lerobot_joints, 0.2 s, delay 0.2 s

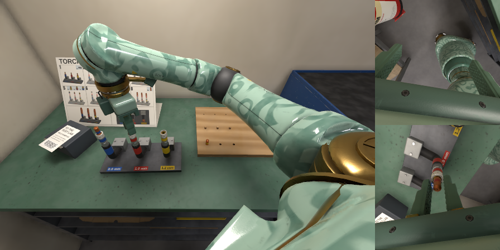R joints 89 28 -64 98 140 -145 -143, 503 -126 199, 0 0 -100, -100 5 0, 21. L joints 144 65 -109 122 158 -121 98, 383 290 298, 0 0 -100, 0 -100 0, 110. Torso joints 272. Base. Head -40 44. Camera 157 -53 511, 55 -46 -69, -64 -77 0
{"right_j1.pos": 88.9, "right_j2.pos": 27.6, "right_j3.pos": -64.2, "right_j4.pos": 98.2, "right_j5.pos": 139.6, "right_j6.pos": -144.7, "right_j7.pos": -142.9, "right_grip.pos": 19, "left_j1.pos": 144.3, "left_j2.pos": 64.8, "left_j3.pos": -109.2, "left_j4.pos": 122.5, "left_j5.pos": 158.2, "left_j6.pos": -121.4, "left_j7.pos": 98.3, "left_grip.pos": 100, "t1.pos": 272.1, "forward.pos": 0.0, "left.pos": 0.0, "turn_left.pos": 0.0, "pan.pos": -40.0, "tilt.pos": 43.9}

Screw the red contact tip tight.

{"right_j1.pos": 88.9, "right_j2.pos": 27.6, "right_j3.pos": -64.1, "right_j4.pos": 98.1, "right_j5.pos": 139.7, "right_j6.pos": -144.8, "right_j7.pos": -143.4, "right_grip.pos": 19, "left_j1.pos": 144.2, "left_j2.pos": 64.8, "left_j3.pos": -109.2, "left_j4.pos": 122.5, "left_j5.pos": 158.2, "left_j6.pos": -121.4, "left_j7.pos": 98.3, "left_grip.pos": 100, "t1.pos": 272.1, "forward.pos": 0.0, "left.pos": 0.1, "turn_left.pos": 0.0, "pan.pos": -40.0, "tilt.pos": 43.9}
